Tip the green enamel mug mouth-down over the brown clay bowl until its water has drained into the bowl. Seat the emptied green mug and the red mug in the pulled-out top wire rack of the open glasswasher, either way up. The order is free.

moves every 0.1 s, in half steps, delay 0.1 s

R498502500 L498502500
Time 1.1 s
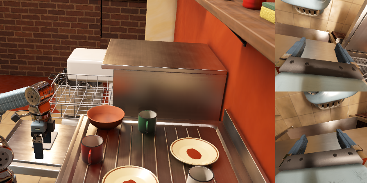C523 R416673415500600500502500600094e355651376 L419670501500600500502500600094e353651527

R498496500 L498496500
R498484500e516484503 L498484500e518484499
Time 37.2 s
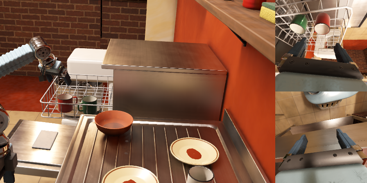C523 R416648415500600500502500600094e354626375 L417637592520583552406501535089e342626527

hold
hold
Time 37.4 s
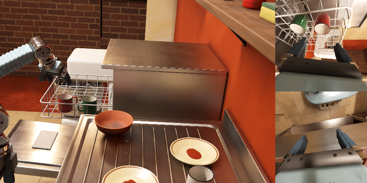C523 R416648415500600500502500600094e354626375 L417637592520583552406501535089e342626527

hold
hold
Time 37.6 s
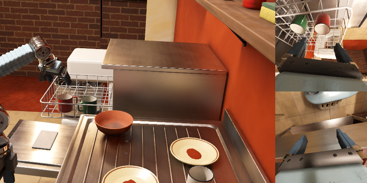C523 R416648415500600500502500600094e354626375 L417637592520583552406501535089e342626527

hold
hold
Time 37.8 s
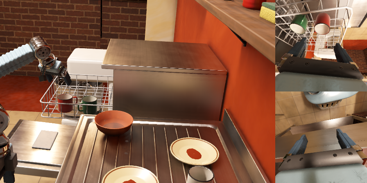C523 R416648415500600500502500600094e354626375 L417637592520583552406501535089e342626527

done
